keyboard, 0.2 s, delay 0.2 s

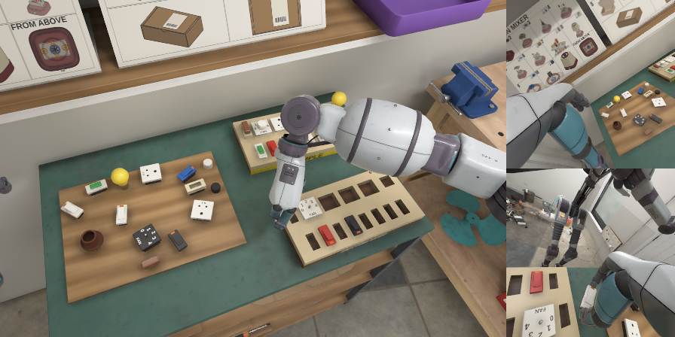R 114 752 393, -2 100 1, -30 0 -95, 31, tips 22 22 153, 22 91 155, 9 56 79. L -327 450 198, 0 100 0, 35 0 -94, 119, tips 22 14 152, 30 -130 154, 6 -130 154. Base. Camera 862, 5 82 57, 100 -5 0

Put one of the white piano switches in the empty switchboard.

R> d53 f6 s4 q14 x15 index 0 -1 -1
